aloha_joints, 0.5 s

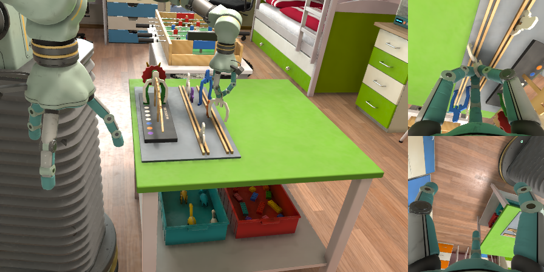R joints -1 128 -9 117 -80 77 85, 336 -456 317, 0 0 -100, 0 100 0, 142, tips 0 -82 147, 71 41 147, -71 41 147. L joints 96 27 -115 67 -101 85 -105, 613 224 142, 0 0 -100, -45 -89 0, 1, tips 0 12 146, 6 -4 144, -5 -4 145. Torso joints 291. Base. Camera 538 -944 650, 2 86 -51, 100 2 9
[1.678, 0.477, -2.003, 1.175, -1.764, 1.490, -1.833, 0.01, 0.000, 0.012, 0.146, 0.006, -0.004, 0.144, -0.005, -0.004, 0.145, -0.025, 2.238, -0.164, 2.040, -1.389, 1.345, 1.487, 1.00, 0.000, -0.082, 0.147, 0.071, 0.041, 0.147, -0.071, 0.041, 0.147, 0.291, 0.000, 0.000, 0.000]

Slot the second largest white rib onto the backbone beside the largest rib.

[1.902, 0.705, -2.000, 1.650, -1.815, 1.610, -1.358, 0.25, 0.000, -0.018, 0.125, -0.025, 0.015, 0.112, 0.027, 0.016, 0.111, -0.026, 2.237, -0.163, 2.040, -1.389, 1.344, 1.487, 1.00, 0.000, -0.082, 0.147, 0.071, 0.041, 0.147, -0.071, 0.041, 0.147, 0.291, 0.000, 0.000, 0.000]
